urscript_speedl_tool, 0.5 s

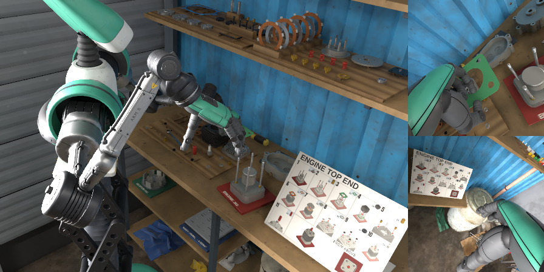R 38 471 734, 0 100 0, 99 0 12, 96, tips 15 -12 123, 21 106 124, 4 106 125, -13 107 122, -28 104 102. L 136 802 1330, -1 100 1, -84 0 -54, 6, tips 17 -31 107, 18 -61 108, 6 -44 65, -10 -41 59, -21 -40 54. Base. Camera 1038, 2 52 85, 100 -5 0

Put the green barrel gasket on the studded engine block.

speedl(in_tool([0.000, 0.000, 0.000, 0.00, 0.00, 0.00]), a=5) # right
rq_move(0) # right
set_thumb([0.000, 0.000, 0.000]) # right
set_index([0.000, 0.000, 0.000]) # right
set_middle([0.000, 0.000, 0.000]) # right
set_ring([0.000, 0.000, 0.000]) # right
set_little([0.000, 0.000, 0.000]) # right
speedl(in_tool([0.187, 0.023, 0.048, 0.00, 0.01, 0.05]), a=5) # left
rq_move(255) # left
set_thumb([0.000, 0.000, 0.000]) # left
set_index([0.000, 0.000, 0.000]) # left
set_middle([0.000, 0.000, 0.000]) # left
set_ring([0.000, 0.000, 0.000]) # left
set_little([0.000, 0.000, 0.000]) # left
set_base([0.000, 0.000, 0.000])
